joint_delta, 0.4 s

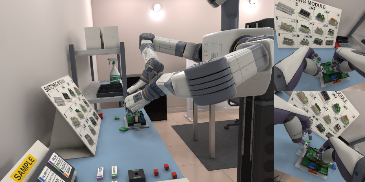R joints 110 35 -121 130 -129 72 -72, 468 -105 93, 1 0 -100, 100 -5 1, 0, tips 13 41 124, 17 51 126, 6 44 66, -10 41 59, -22 41 54. L joints 80 38 -98 123 27 -49 131, 485 -43 107, -1 -75 -67, -99 -7 9, 11, tips 14 -29 125, 15 -65 125, 7 -44 74, -10 -41 66, -21 -40 59. Torso joints 635. Base. Camera 560 860 351, -11 -98 -18, -99 12 -6

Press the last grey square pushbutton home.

R483497490492485495505500t502506498i501493498m500500501r500500501l501500501 L501498500495504503498499t500500500i500500500m500500500r500500500l500500500 T499 B500500500
